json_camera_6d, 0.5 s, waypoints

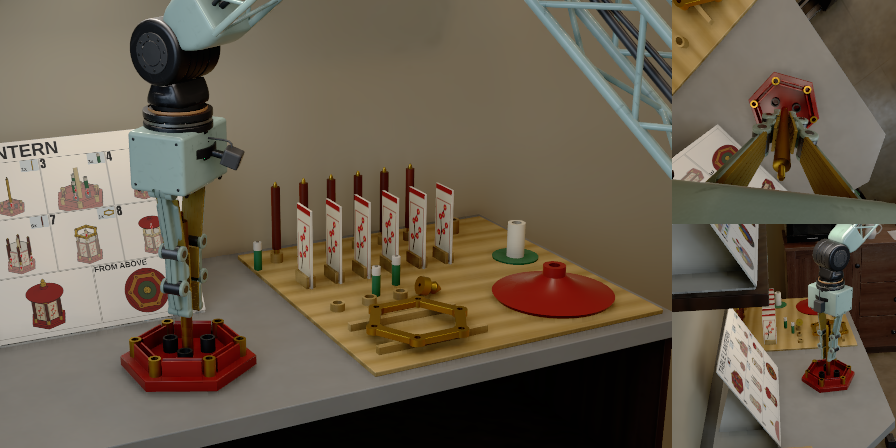R -205 98 1519, -1 94 33, -38 31 -87, 15. Camera 675, 0 -95 -31
{"arm": {"position": [-0.205, 0.098, 1.519], "rotation": [0.923, 0.136, -0.360, -0.385, 0.305, -0.871], "gripper": 0.015}}

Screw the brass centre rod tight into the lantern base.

{"arm": {"position": [-0.205, 0.098, 1.519], "rotation": [0.923, 0.137, -0.359, -0.384, 0.305, -0.872], "gripper": 0.030}}
